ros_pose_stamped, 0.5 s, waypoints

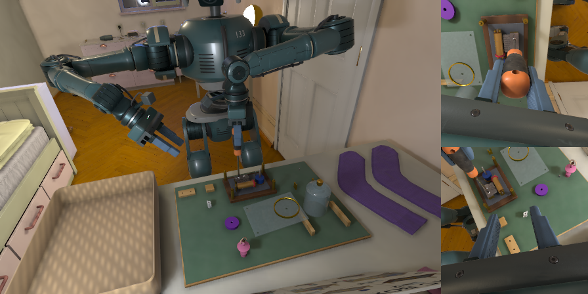R 411 -214 231, 22 69 -69, 95 -31 0, 41. L 374 -30 200, 0 0 -100, -96 27 0, 30. Base. Camera 993 -201 590, -82 15 -55, 23 97 -7
right_pose: {position: {x: 0.4108, y: -0.2141, z: 0.2311}, orientation: {x: -0.743, y: -0.542, z: -0.317, w: 0.230}}
right_gripper: {position: 0.0413}
left_pose: {position: {x: 0.3743, y: -0.0297, z: 0.1995}, orientation: {x: -0.605, y: 0.796, z: 0.002, w: 0.000}}
left_gripper: {position: 0.0301}
base: {forward: 0.0000, left: 0.0000, turn_left: 0.000}

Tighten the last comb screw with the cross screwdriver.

right_pose: {position: {x: 0.4106, y: -0.2147, z: 0.2312}, orientation: {x: -0.743, y: -0.542, z: -0.316, w: 0.230}}
left_pose: {position: {x: 0.3758, y: -0.0321, z: 0.1955}, orientation: {x: -0.112, y: 0.994, z: 0.005, w: -0.001}}
left_gripper: {position: 0.0000}
base: {forward: -0.0003, left: 0.0002, turn_left: 0.000}
